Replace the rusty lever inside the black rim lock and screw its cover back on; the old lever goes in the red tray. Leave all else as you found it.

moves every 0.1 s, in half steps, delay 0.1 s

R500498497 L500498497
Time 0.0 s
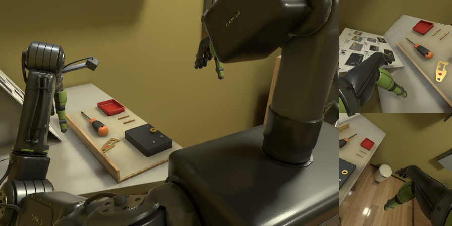C526 R529564455501600500451500587096t515488623i521606624m504606625r487607622l472604602e611550431 L425588417499600500549500413096t515512623i521394624m504394625r487393622l472396602e432600350

Rm500498500
Ri498500500m500481499r500489501l500498501
Ri496500500m500456485r500458494l502476507
Ri495500500m502445462r502437467l506446496
Rm502459456r503450448l507439468
Ri498500500m502483469l505462455
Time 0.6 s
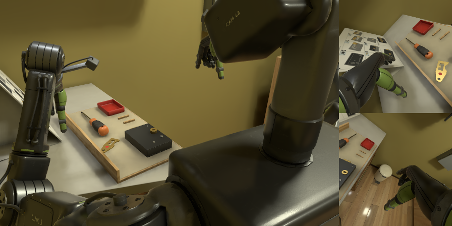C526 R529564455501600500451500587076t515488623i517605624m505552599r488550602l476562605e611550431 L425588417499600500549500413096t515512623i521394624m504394625r487393622l472396602e432600350

Rl501489465
Rm500499494l500500486
Rt500501500i500499500m500500496r500500495l500501494
R501496499t500512501i500489501
R501494499t500514501i500488501
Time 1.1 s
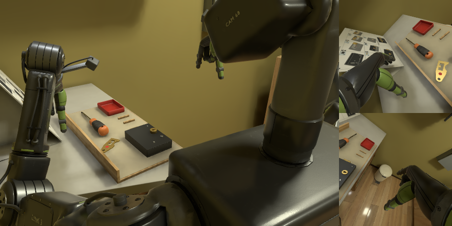C526 R529564455501600500451500587070t515489623i516604624m506544575r490540568l478538561e611550431 L425588417499600500549500413096t515512623i521394624m504394625r487393622l472396602e432600350

Rt500513499i500485495
Rt500511493i500486487
Rt500513485i500487484
Rt501510485i501490488
Rt501511489i501490495
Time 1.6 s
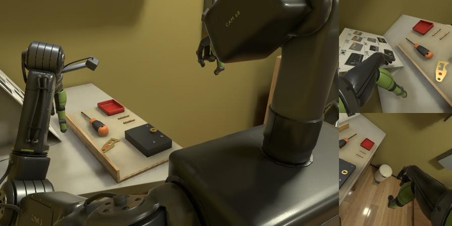C526 R529564455500600500451500587034t516513614i516579611m506544575r490540566l478539560e611550431 L425588417499600500549500413096t515512623i521394624m504394625r487393622l472396602e432600350

Rt501511495i501490499
R500496497i501495500
R500496494t500503500i500496500
hold
Rt500499500i500498500
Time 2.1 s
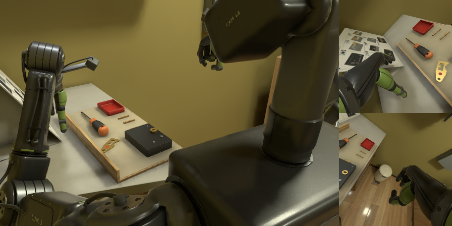C526 R529564455501600500451500587017t517524607i517568608m506544575r490540566l478539560e611550431 L425588417499600500549500413096t515512623i521394624m504394625r487393622l472396602e432600350

Rt500503500
Rt501503500
R501496499t501502499i501496499m500500499l500500499
R501490499i500499499m501500500e500492500 L501490499e500492500
R500478497t500505498i501495498m500500499r500501498e500480500 L501478499e500480500
